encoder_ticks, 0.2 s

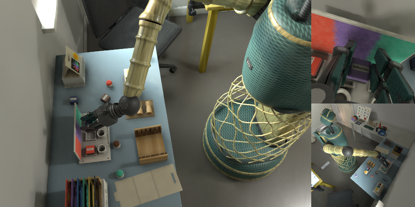R joints 118 -3 42 86 58 51 115, 949 128 91, 82 -7 -56, -9 -100 1, 34. Torso joints 538. Camera 763 769 1240, -9 -51 -85, -98 18 -1
3396,2019,2521,3024,2714,2625,3361,34,538

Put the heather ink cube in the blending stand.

3377,2007,2524,3007,2698,2615,3365,28,538
